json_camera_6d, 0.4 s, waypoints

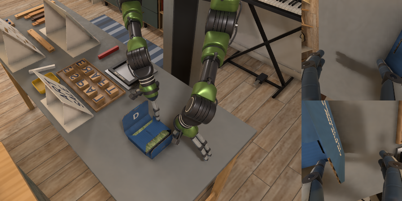R -13 23 1045, -5 57 82, -58 -68 44, 126, tips 0 -75 146, 12 74 147, -12 73 147. L 148 177 920, 23 76 61, -75 -26 60, 126, tips 0 71 147, 12 -74 147, -12 -74 147. Base. Camera 845, -3 -67 -74
{"right": {"position": [-0.013, 0.023, 1.045], "rotation": [-0.813, 0.451, -0.369, -0.580, -0.683, 0.444], "gripper": 0.126, "thumb": [0.000, -0.075, 0.146], "index": [0.012, 0.074, 0.147], "middle": [-0.012, 0.073, 0.147]}, "left": {"position": [0.148, 0.177, 0.920], "rotation": [-0.619, 0.599, -0.508, -0.752, -0.264, 0.604], "gripper": 0.126, "thumb": [0.000, 0.071, 0.147], "index": [0.012, -0.074, 0.147], "middle": [-0.012, -0.074, 0.147]}, "base": [0.000, 0.000, 0.000]}

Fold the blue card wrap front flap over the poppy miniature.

{"right": {"position": [-0.014, 0.024, 1.049], "rotation": [-0.814, 0.451, -0.367, -0.577, -0.699, 0.423], "gripper": 0.126, "thumb": [0.000, -0.076, 0.146], "index": [0.012, 0.074, 0.146], "middle": [-0.012, 0.074, 0.147]}, "left": {"position": [0.143, 0.165, 0.914], "rotation": [-0.620, 0.598, -0.508, -0.753, -0.273, 0.599], "gripper": 0.126, "thumb": [0.000, 0.079, 0.144], "index": [0.012, -0.074, 0.147], "middle": [-0.012, -0.074, 0.147]}, "base": [0.001, 0.000, 0.001]}
